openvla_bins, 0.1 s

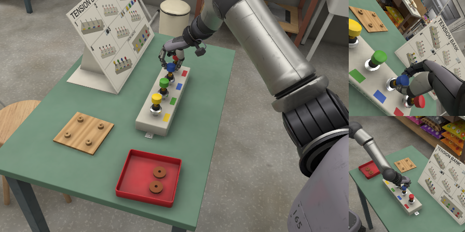R -11 -164 1030, -9 71 70, -96 -24 12, 22, tips 12 21 104, 20 55 105, 5 56 105, -8 37 46. Base. Camera 724, 10 -71 -70

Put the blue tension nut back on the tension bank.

128 128 128 128 128 128 23 128 128 128 128 128 128 128 128 128 128 128 128 128 128 128
